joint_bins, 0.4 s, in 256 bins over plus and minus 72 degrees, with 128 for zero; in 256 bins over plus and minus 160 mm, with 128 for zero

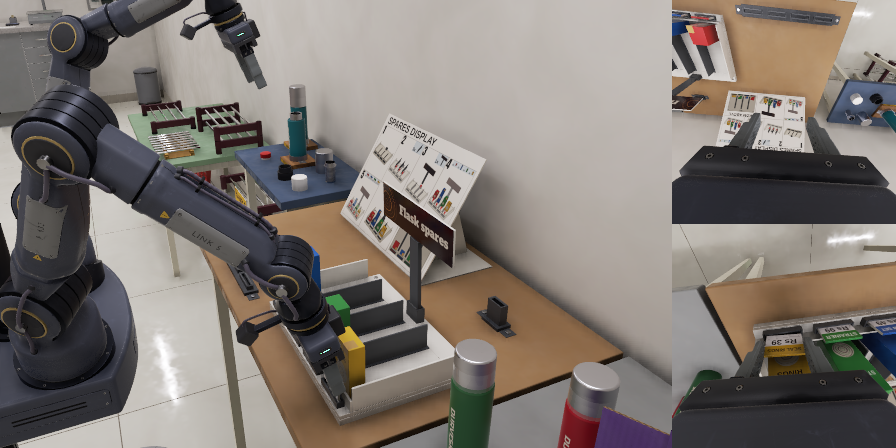R joints 32 18 1 103 -7 38 -28, 444 -418 67, 28 9 -96, 0 100 9, 55. L joints -22 23 14 54 -32 95 25, 517 130 419, 34 -1 -94, 0 100 -1, 66. Torso joints 465. Base. Camera 181 -1093 667, 35 83 -43, 92 -40 -3

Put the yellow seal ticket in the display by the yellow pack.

121 128 123 132 118 122 137 122 128 128 128 128 128 128 128 154 128 128 128 128
